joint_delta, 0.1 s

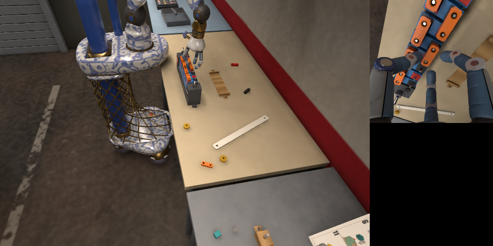R joints 28 18 -15 122 1 44 -42, 319 -245 984, -9 0 -100, 100 -3 -9, 34, tips 0 -25 147, 22 13 147, -22 12 147. Torso joints 586. Base. Camera 72 -1174 1607, 15 64 -75, 98 -19 3

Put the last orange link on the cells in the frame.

R507485477459504551548505t500497500i502501500m497502500 B500500500
